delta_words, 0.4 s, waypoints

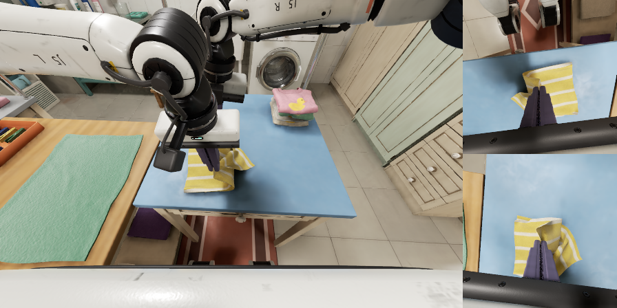R -52 318 339, -13 99 3, 99 13 -1, 3. L -43 317 212, 6 99 15, -100 5 3, 3. Base. Head 0 52. Camera 1229, 0 79 61, 100 0 0

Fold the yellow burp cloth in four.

R left 40 down 27 away 1 tipaway 1 ccw 1 tipleft 1 close 3 L left 40 down 27 ccw 1 tipright 1 close 3 B500500500
